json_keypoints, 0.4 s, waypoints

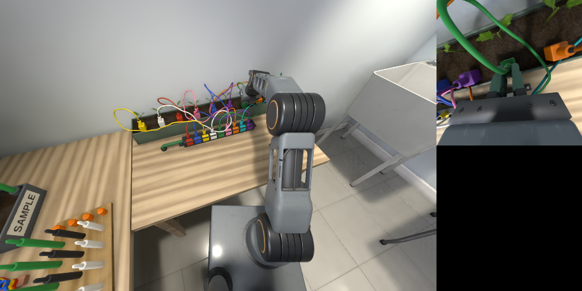R 685 27 123, 48 10 -87, 21 -98 0, 13. Base. Head 1 53. Camera 11 168 603, 60 1 -80, 2 -100 0
{"arm": {"points": [627.6, 15.8, 227.1, 681.9, 43.7, 122.5, 688.7, 11.0, 122.6]}, "base": [0.0, 0.0, 0.000], "head": [0.017, 0.924]}

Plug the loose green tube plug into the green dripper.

{"arm": {"points": [631.6, 15.8, 211.5, 682.5, 36.5, 104.3, 686.7, 16.6, 104.4]}, "base": [-0.1, 0.0, 0.000]}
